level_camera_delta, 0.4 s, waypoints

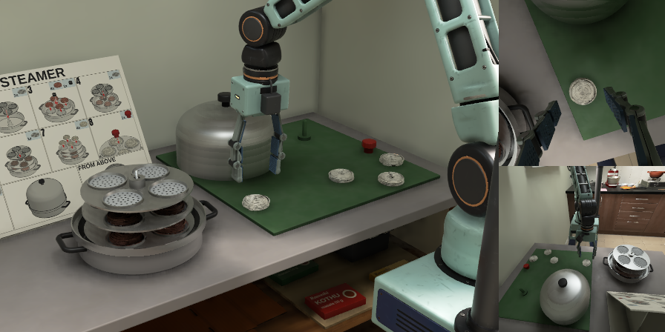R 14 544 1259, -4 100 4, 87 1 50, 72. Base. Camera 636, 0 40 92, 100 0 0

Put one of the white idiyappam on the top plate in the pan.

R500557500500500500500 B500500500
